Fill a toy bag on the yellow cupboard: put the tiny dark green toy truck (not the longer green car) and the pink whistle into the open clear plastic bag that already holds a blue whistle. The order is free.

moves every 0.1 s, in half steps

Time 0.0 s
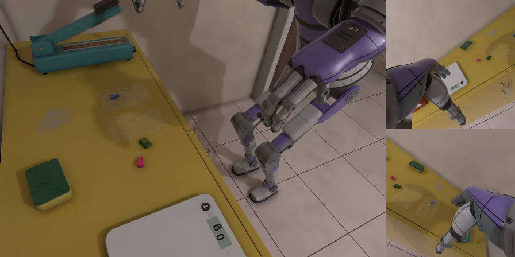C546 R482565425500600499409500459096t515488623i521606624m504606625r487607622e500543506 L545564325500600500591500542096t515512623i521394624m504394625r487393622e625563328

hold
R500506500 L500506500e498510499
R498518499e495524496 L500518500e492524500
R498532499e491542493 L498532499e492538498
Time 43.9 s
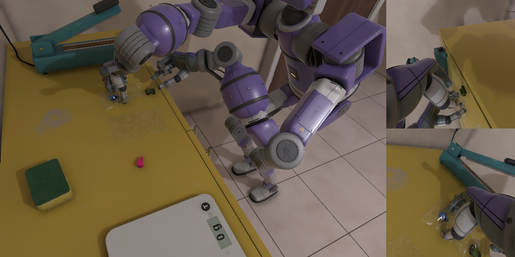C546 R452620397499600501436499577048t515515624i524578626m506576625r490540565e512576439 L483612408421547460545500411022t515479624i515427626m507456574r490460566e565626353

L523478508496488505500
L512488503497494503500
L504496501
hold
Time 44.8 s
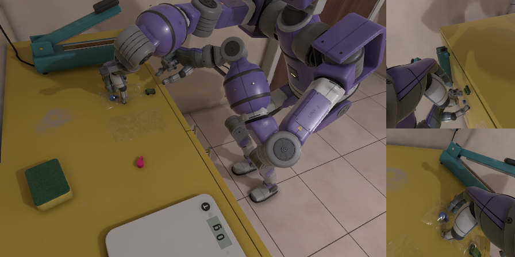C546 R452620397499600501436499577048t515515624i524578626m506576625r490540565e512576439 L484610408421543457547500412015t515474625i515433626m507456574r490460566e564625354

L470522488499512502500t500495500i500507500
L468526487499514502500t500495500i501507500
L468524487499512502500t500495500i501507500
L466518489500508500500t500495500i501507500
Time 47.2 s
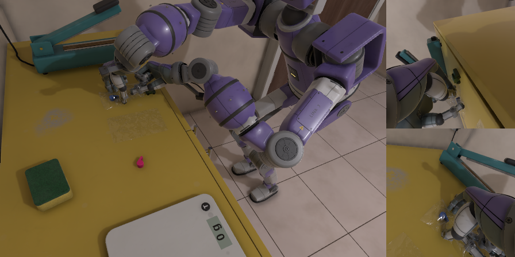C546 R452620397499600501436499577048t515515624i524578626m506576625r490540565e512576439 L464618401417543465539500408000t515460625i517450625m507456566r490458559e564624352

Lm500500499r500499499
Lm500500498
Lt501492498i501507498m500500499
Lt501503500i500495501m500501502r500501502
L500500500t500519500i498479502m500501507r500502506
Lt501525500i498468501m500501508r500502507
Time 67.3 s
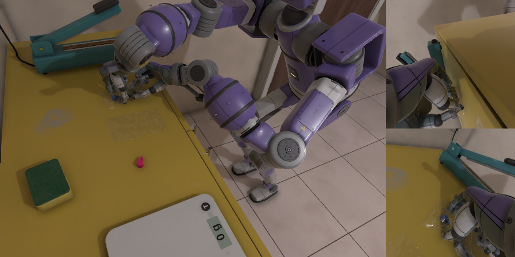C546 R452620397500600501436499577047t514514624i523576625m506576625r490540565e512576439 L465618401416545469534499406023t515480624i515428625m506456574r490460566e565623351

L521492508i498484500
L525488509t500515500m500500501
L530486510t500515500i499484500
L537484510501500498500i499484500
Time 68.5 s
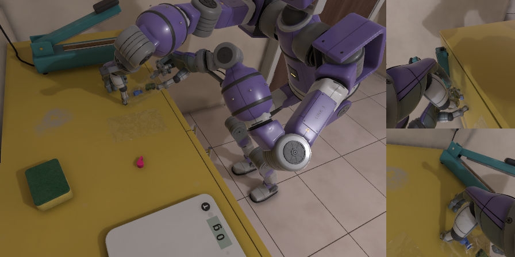C546 R452620397500600501436499577059t515510624i524585625m506583625r490540566e512576439 L481611404420548464541500409024t515480624i515426625m506457574r490460566e567623349

Rt503501501i500501500 Lt499517500
Ri500497500
hold
Lt499516499
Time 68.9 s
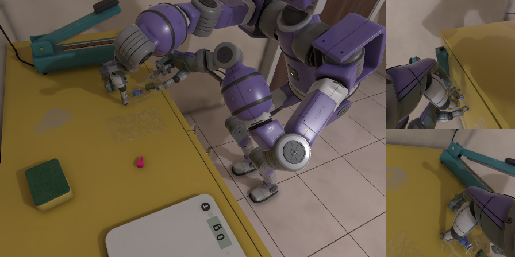C546 R452620397500600500436500577058t515510625i524584625m506583625r490540566e512576439 L481611404420548464541500409025t515481625i515426625m506457574r490460566e567623349

R498504499t502496500i500503500m500505500
R498492499t502494500i500505500 Lm500499500
R500476500m500504500 Li499484500
R506456502t499497499 Lt499509500i499493500
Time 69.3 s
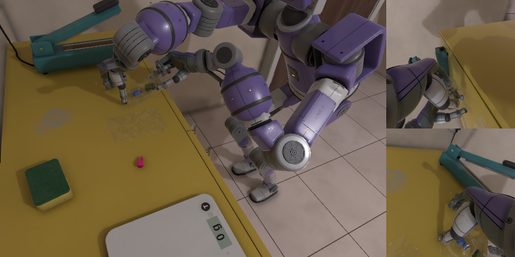C546 R452617397500600501436499577068t517505625i524588625m506588625r490540566e513575438 L481611404420548464541500409024t515480624i515426626m506456574r490460566e567623349

R507450504t498500499 Lt500499500i500503500m500500498r500500498
R505466504 L492502500499498502500t501495499i501507499m500500497r500500497
L481502501496494505500t500496499m500500497r500500497
L471504500495492509500t500497500m500500497r500500497
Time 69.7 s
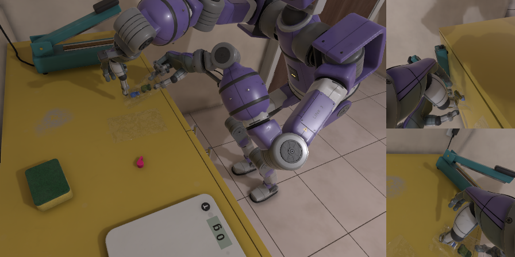C546 R453611397500600501436499577068t515505624i524588625m506588625r490540566e513571439 L478611404420546461543499410017t515476623i516432625m506456571r490460563e566623350

L465504501495490511500t500500501i499500500
L461506498495490511500
L461508498495490509500m500500501
L463510498496492505500r500500501
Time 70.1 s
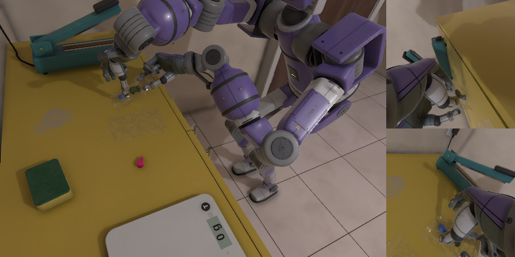C546 R453611397500600501436499577068t515505624i524588625m506588625r490540566e513571439 L470613403420539454550499413017t515476624i515432625m506456570r490460562e563625355

L463510498499492504500m500500502r500500502
L469510500499494502500
L477514500499496502500m500500502
L490518499r500500501
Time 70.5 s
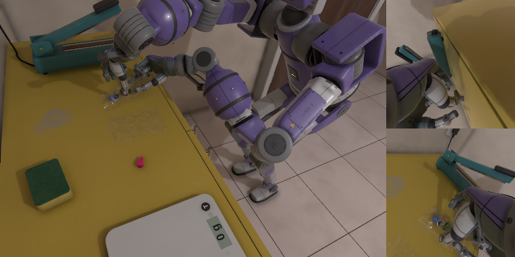C546 R453611397500600501436499577068t515505624i524588625m506588625r490540566e513571439 L464615403421538451553500415017t515476624i515432625m506457572r490460564e560626358

L500522500
L502518501r500500501
L502512501
L500506500m500500501
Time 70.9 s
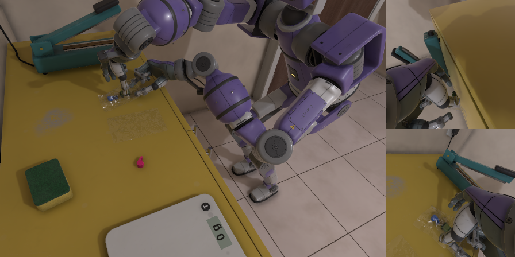C546 R453611397500600501436499577068t515505624i524588625m506588625r490540566e513571439 L465618403421537451553500415017t515476624i515432625m506457572r490460565e562629359

L500502500
hold
hold
R498502499t500505500i500496500m500497500
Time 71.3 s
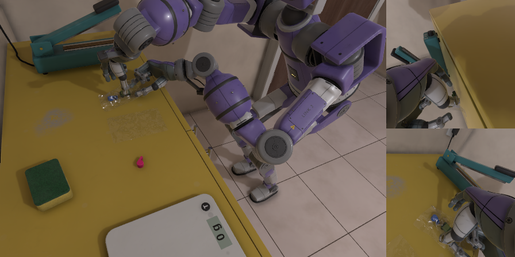C546 R453611397500600501436499577068t515505624i524588625m506588625r490540566e513571439 L464618403421537451553500415017t515476624i515432625m506457573r490460565e562629359

R499504498t500511500i500491500m500491500
R499508496500498500500t500513500i500488500m500488500
R499510496500496500500t500502500i500499500m500499500
R499510498500496500500t500509500i499496500m500497500r500500499
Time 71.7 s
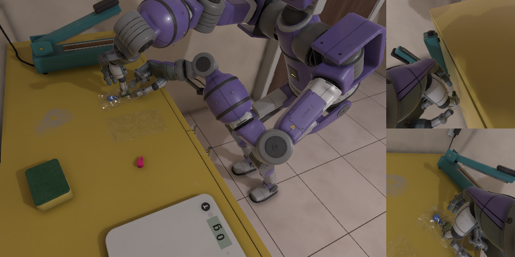C546 R452612397500600501435499576050t515515624i524580625m506580625r490540566e514572438 L464618403421537451553500415017t515476624i515432625m506457573r490460565e562629359

R499510498500496500500t499500500m500498500r499500500
R499510498500496500500t500503500i500495500m500495500
R499510498t500502500i500498500m500499500
R499508498500498500500t501516498i500493499m500494499r500500498
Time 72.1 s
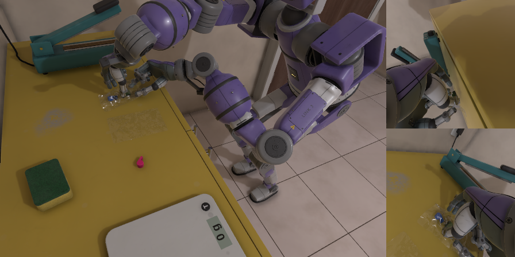C546 R452615396500600501433499574040t515520624i524575625m506576625r489540566e513573439 L464618403421537451553500415017t515476624i515432625m506457573r490460565e562629359

R499504498500498500500t500500501i500498500m500498500r501500500
Rt500504500i500496500m500496500r501500500
R500500500t499493501i500502501m500501501r500500501
Ri500502500
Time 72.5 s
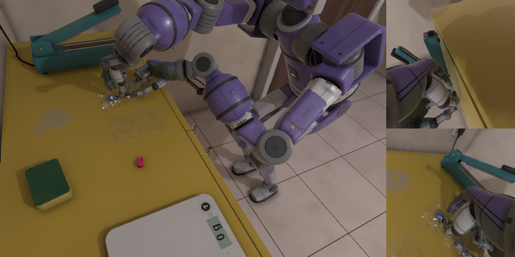C546 R452615396500600501432499574035t515523624i524572626m506573625r490540566e513573439 L464618403421537451553500415017t515476624i515432625m506457573r490460565e562629359

hold
R500500500
R500504500t500496500i500503500m500503500
R500508500
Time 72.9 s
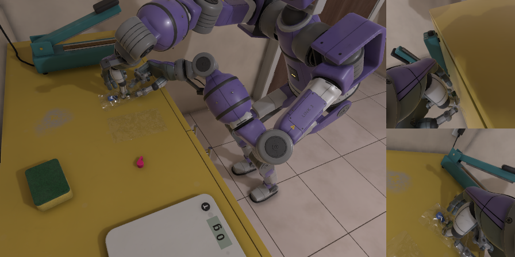C546 R452615396500600501432499574042t515518625i524575625m506575626r490540566e512573439 L465618403421537451553500415017t515476624i515432625m506457573r490460565e562629359

R500512500
R500514500
R500518500
R500518500
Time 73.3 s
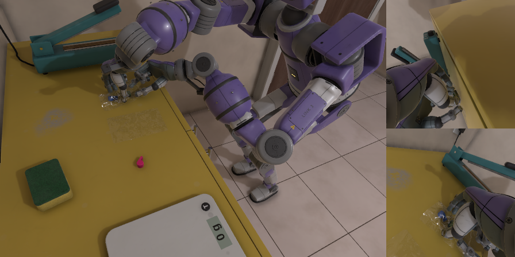C546 R452619396500600501432499574045t515517625i524576625m506576625r490540566e511574440 L464618403421538451553500415017t515476624i515432625m506457573r490460565e562629359

R500514500
R500512500m500501500
hold
hold
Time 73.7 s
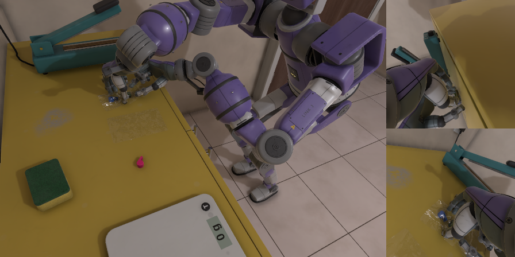C546 R452620396499600501432499574045t515517624i524576625m506576625r490540566e511575440 L465618403421537451553500415017t515476624i515432625m506457573r490460565e562629359

Rt501500500
Rm501502500
hold
Rm501502501
hold
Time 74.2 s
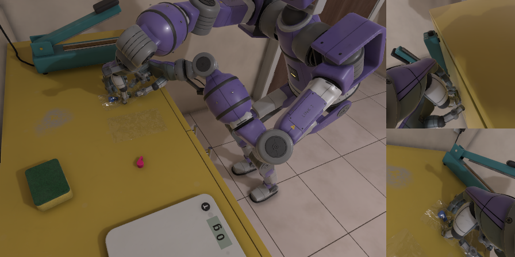C546 R452620396500600501432499574045t515517624i524577625m507577625r490540566e511575440 L465618403421537451553500415017t515476624i515432625m506457573r490460565e562629359

Rm500501501 Lt500499499i501502500
Lt500494499i501506500m500500498r500500499
Ri500501500 Lt500494499i501506499m500500497r500500497
Lt500495499i500505499m500500497
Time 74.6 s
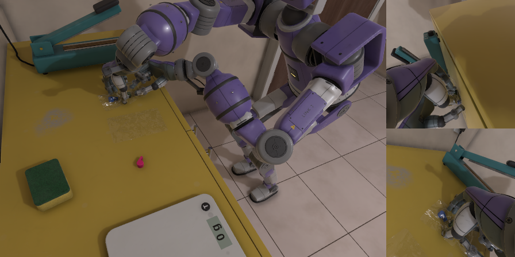C546 R452620396500600501432499574045t515517624i524577625m507577625r490540566e511575440 L465618403421537451553500415009t516471623i516437624m507457571r490460563e562629359

Lt500496499i500504499m500500497r500500497
Rm499502501 L502500501m500500497r500500497
Ri500499500 L505498504501502498500t500498500m500500497
L509498505t500498500i500501500m500500497r500499498
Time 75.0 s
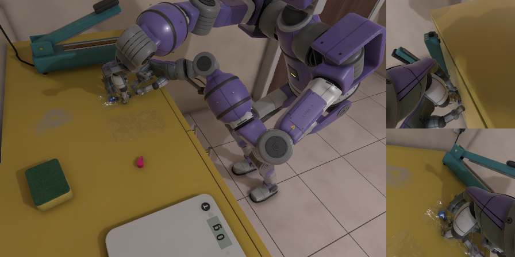C546 R452620396500600501432499574045t515517624i524577625m506577625r490540566e511575440 L465618404421538452552500415004t516468623i516441624m507457567r490459559e562629359

L511496505501504498500i500501500m500499498r500499498
Rt501500500m500501500 L512494508501504498500t500498500i500502500m500499498
Ri500501500 L514492508501504498500r500499499
R500506500i500501500 L516494511t500498500i500502500
